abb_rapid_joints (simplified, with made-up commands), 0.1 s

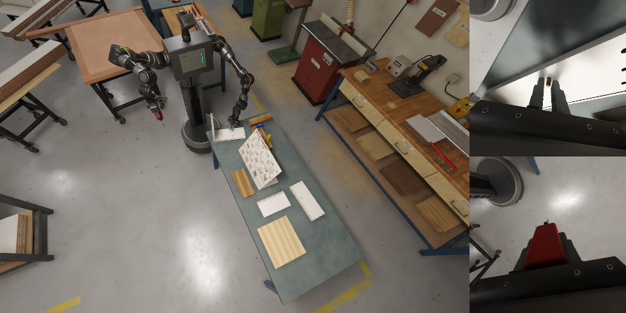R joints 144 40 -144 96 -73 38 -129, 505 -421 497, -1 1 -100, 99 -15 -1, 42. L joints 53 26 -77 73 -55 -21 58, 557 142 36, 16 -30 -94, 89 46 0, 14. Torso joints 867. Base. Camera 1546 -411 1575, -41 25 -88, 47 88 4
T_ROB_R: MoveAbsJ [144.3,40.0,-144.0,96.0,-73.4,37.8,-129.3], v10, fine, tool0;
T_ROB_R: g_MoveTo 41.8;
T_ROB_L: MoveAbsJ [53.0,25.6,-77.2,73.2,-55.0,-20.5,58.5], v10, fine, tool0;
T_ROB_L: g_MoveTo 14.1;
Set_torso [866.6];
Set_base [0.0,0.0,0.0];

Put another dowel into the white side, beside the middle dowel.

T_ROB_R: MoveAbsJ [144.5,40.0,-143.9,96.1,-73.5,37.8,-129.2], v10, fine, tool0;
T_ROB_R: g_MoveTo 32.3;
T_ROB_L: MoveAbsJ [53.9,26.6,-76.3,76.2,-57.3,-21.2,60.7], v150, fine, tool0;
